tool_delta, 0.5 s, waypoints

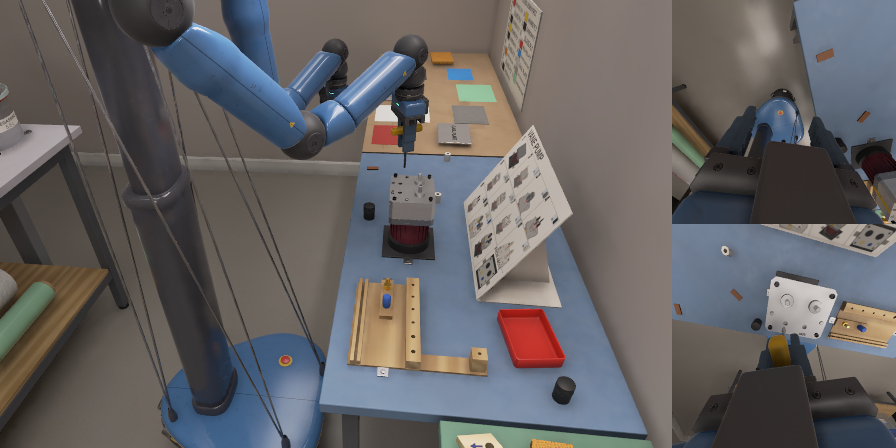R 158 544 1079, 2 100 2, 26 1 -97, 19. L -14 646 1440, 0 100 0, 82 0 -58, 77. Base. Camera 1650, -2 59 81, 100 3 0

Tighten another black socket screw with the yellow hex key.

R529495509501499380481 L502499501500500500500 B500501500
